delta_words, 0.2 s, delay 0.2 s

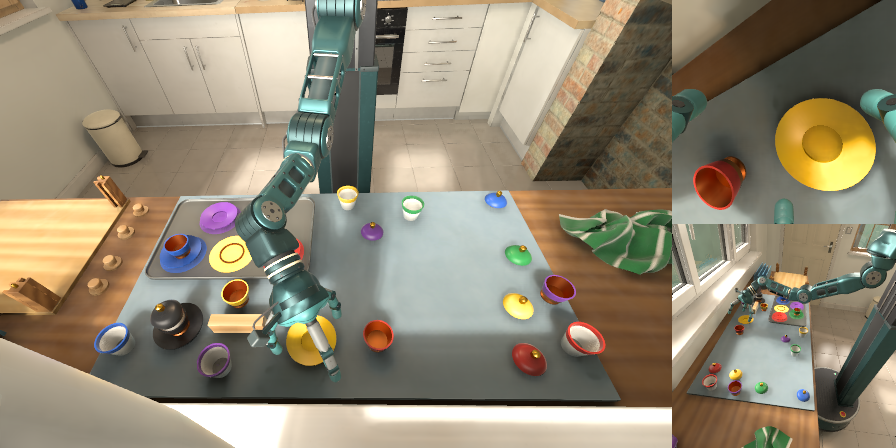R -57 550 198, 19 93 -31, -48 36 80, 131, tips 0 -74 152, 64 37 153, -64 37 153. Base. Camera 628, -3 75 66, 100 4 0

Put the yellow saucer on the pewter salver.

R left 1 down 31 away 1 close 6t500504501i497498501m503498501 B500500500
